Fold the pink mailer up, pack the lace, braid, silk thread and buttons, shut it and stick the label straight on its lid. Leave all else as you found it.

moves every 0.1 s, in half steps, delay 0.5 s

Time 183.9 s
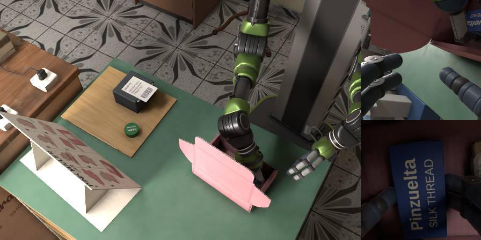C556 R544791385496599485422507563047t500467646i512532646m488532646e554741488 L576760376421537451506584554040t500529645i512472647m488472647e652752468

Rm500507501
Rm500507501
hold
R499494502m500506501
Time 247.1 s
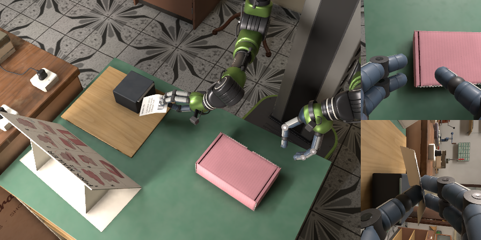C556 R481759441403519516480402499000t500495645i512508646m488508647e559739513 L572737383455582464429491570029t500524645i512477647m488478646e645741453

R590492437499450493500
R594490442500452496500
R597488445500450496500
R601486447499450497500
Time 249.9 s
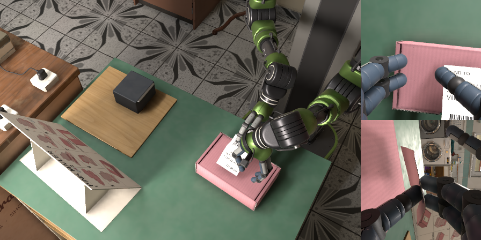C556 R541760403442528424483404477000t500495645i512507647m488508647e566741527 L541752373493598479420507560029t500524645i512477647m488478646e617732428

R508530512 L475554522
R508522510 L491552509
L500548504
L501540503
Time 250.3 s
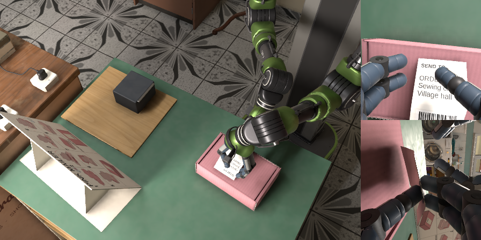C556 R539765402442528423483404477000t500495645i512507647m488508647e566741526 L531761381493598480420507560029t500524645i512477647m488478646e615732432

L501530503
R501500503 L500522500
L502518501
Rt500508496i500493496 Lt500501501
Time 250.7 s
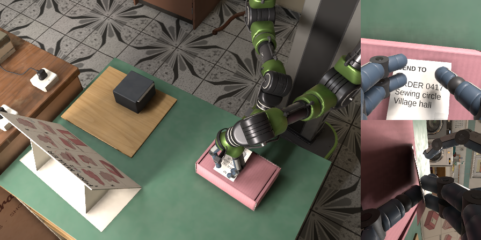C556 R540769403442528423483404477000t500495645i512507647m488508647e566741528 L526770385493598479420507560029t500524645i512477647m488478646e614732434

Rt500509496i500492496m500494497
Rt500510495i500491496 Lt500502502m500500501
Lt500503502
Rt500511495i500491496m500494497
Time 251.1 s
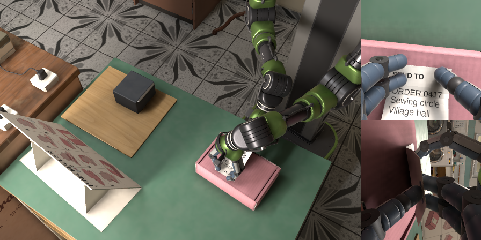C556 R540770403442528423483404477000t500494646i512507647m488507646e566741528 L526775385492598480420507560029t500523645i512477647m488477646e615733434

hold
R502500501 Lt500504502
hold
Lt500505502
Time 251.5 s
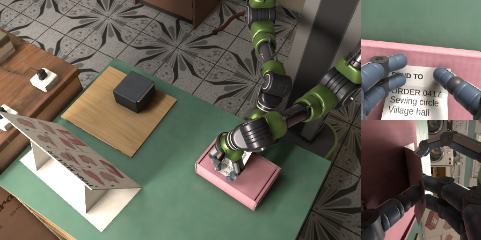C556 R539770403442528423483404477000t500494646i512507646m488507646e566741528 L526775385492598480421506560028t500522645i512477647m488477646e615733434

hold
R500500500 Lt500506502
hold
hold
Lt500507502
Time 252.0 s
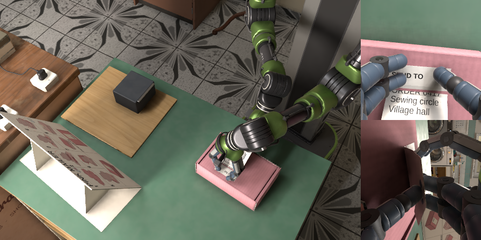C556 R539770403442528423483404477000t500494645i512507646m488507646e566741528 L526775385492598480421506560028t500522645i512477647m488477647e615733434

hold
Rt500505498i500495498m500497499
Rt500499500i500499500m500499500 L502514501t500507502m500499500
Rt500498500i500501500m500502500
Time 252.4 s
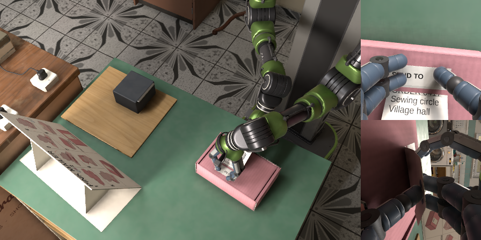C556 R539770403442528423483404477000t500495645i512507646m488507646e566741528 L526775385492598480421506560028t500522645i512477647m488477647e615733434

Rt500497500i500503500m500503500 Lt500508502
Rt500496500i500504500m500504500
Rt500490500i500508500m500508500
Rt500486500i500509500m500509500
Rt500486499 Lt500509502m500499500
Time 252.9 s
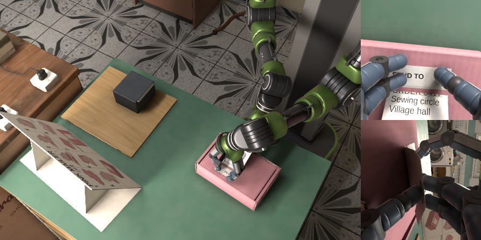C556 R539770403442528423483404477000t500494646i512508647m488508646e566741528 L526775385491598480420505560028t500523645i512477647m488478647e615733434

Rt500488500
Rt500490500
R507504510t500491501
R515504520 Lt500509503
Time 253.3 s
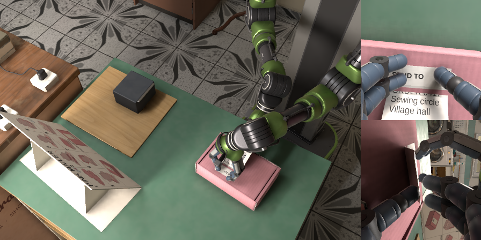C556 R539770403442528423483404477006t500489645i512512647m488512646e566741528 L526775385491598480420505560028t500523645i512477647m488477647e615733434

R525502533t500493502 Lt500510503
R532502545
R536500560t500498500
R538494576t500501500
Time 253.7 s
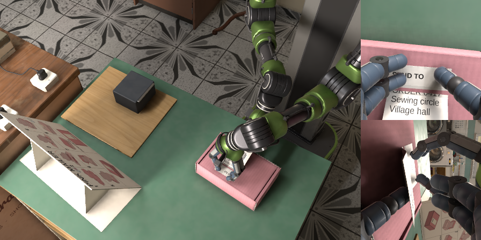C556 R539769403442528423483404477021t500480644i512519647m488519646e566741528 L526775385491598480420506560029t500523645i512477647m488477647e615733434

R529486586t500502500 L506506505
R519480599t500503500 L510490511
R500474607t500504500 L518482523t500506501m500501500
R479468614503498499500t500504500 L529482537t500504501
